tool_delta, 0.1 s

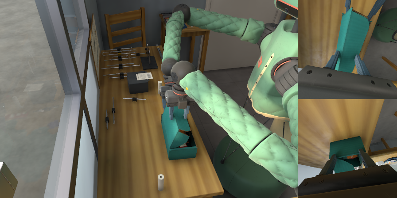R 103 747 815, 6 80 -60, 99 1 12, 70. L 109 656 684, -2 100 0, 99 2 11, 49. Camera 1601, -1 64 77, 100 2 0

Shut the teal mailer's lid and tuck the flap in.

R505500509500502500501 L500518522516500500499
